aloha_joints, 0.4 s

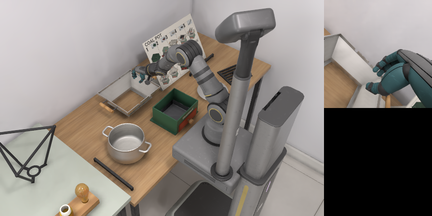R joints 2 41 -12 103 141 22 -144, 615 -68 175, 29 0 -96, 96 2 29, 26, tips 13 20 104, 18 59 106, 4 59 106. Torso joints 576. Base. Camera -386 904 1396, 45 -53 -72, -76 -65 0
[0.028, 0.717, -0.209, 1.796, 2.458, 0.392, -2.507, 0.32, 0.013, 0.020, 0.104, 0.018, 0.059, 0.106, 0.004, 0.059, 0.106, 0.576, 0.000, 0.000, 0.000]

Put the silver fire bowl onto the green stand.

[0.027, 0.715, -0.210, 1.799, 2.460, 0.394, -2.508, 0.33, 0.013, 0.020, 0.105, 0.018, 0.059, 0.106, 0.004, 0.059, 0.106, 0.576, 0.078, -0.032, -0.001]
